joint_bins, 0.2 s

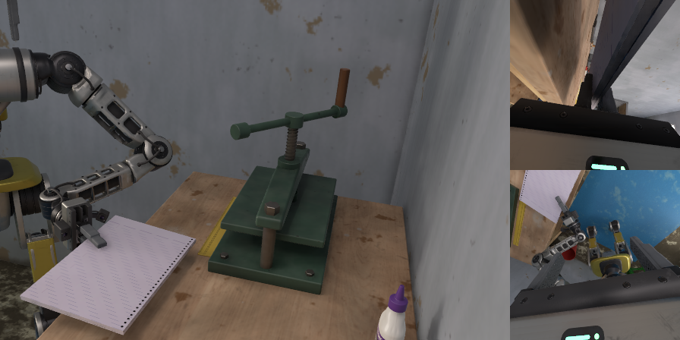R joints 136 2 -82 64 -50 115 -106, 341 29 481, 0 0 -100, 0 -100 0, 110. L joints 27 43 -79 119 -53 -89 10, 440 189 65, 97 24 -6, 5 4 100, 10. Torso joints 427. Camera 1293 -5 624, -77 50 -40, 52 85 8

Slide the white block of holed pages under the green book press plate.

128 129 128 129 128 128 128 255 118 156 125 148 123 126 141 0 129
